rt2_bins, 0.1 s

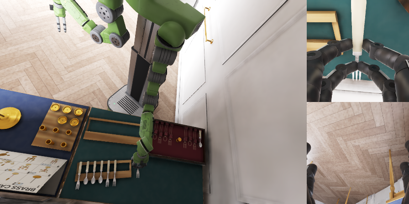R 188 -619 260, 8 -30 -95, 49 84 -23, 126, tips 18 -74 147, 18 74 147, -18 74 147, -18 -74 147. L 507 491 81, 26 21 -94, -66 75 -1, 8, tips 18 11 147, 18 -13 147, -18 -5 145, -18 5 145. Base. Camera 618 411 1100, -46 -12 -88, -63 75 22

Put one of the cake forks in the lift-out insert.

0 128 128 128 128 128 128 0 128 128 128 128 128 128 128 128 128 128 128 128 111 137 132 129 128 127 255 128 128 128 128 128 128 128 128 128 128 128 128 128 128 128
